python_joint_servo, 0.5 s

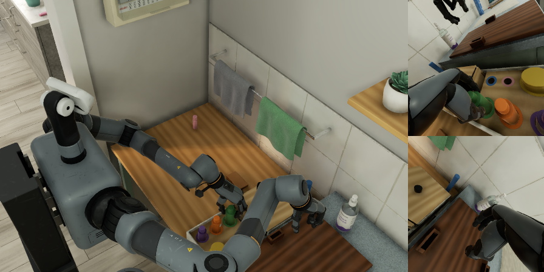R joints 56 92 -62 111 69 -63 39, 581 -408 249, -17 -19 -97, 98 -4 -17, 47, tips 17 15 124, 26 78 125, 6 79 124, -13 40 66. L joints 46 19 -68 99 30 -61 39, 489 -159 96, -4 -6 -100, -68 73 -1, 31, tips 17 -22 123, 25 -68 124, 6 -70 125, -14 -42 57. Torso joints 663. Base. Camera -88 -843 1354, 40 59 -70, 83 -56 0
right.servo_j([0.977, 1.608, -1.076, 1.935, 1.206, -1.104, 0.675])
right.gripper.move(0.047)
right.move_thumb(0.017, 0.015, 0.124)
right.move_index(0.026, 0.078, 0.125)
right.move_middle(0.006, 0.079, 0.124)
right.move_ring(-0.013, 0.040, 0.066)
left.servo_j([0.804, 0.338, -1.182, 1.733, 0.528, -1.061, 0.682])
left.gripper.move(0.031)
left.move_thumb(0.017, -0.022, 0.123)
left.move_index(0.025, -0.068, 0.124)
left.move_middle(0.006, -0.070, 0.125)
left.move_ring(-0.014, -0.042, 0.057)
torso.move(0.663)
base.move(0.000, 0.000, 0.000)

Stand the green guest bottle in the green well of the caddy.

left.servo_j([0.802, 0.338, -1.184, 1.731, 0.524, -1.057, 0.682])
left.gripper.move(0.045)
left.move_thumb(0.016, -0.014, 0.123)
left.move_index(0.027, -0.077, 0.125)
left.move_middle(0.006, -0.078, 0.125)
left.move_ring(-0.014, -0.041, 0.059)
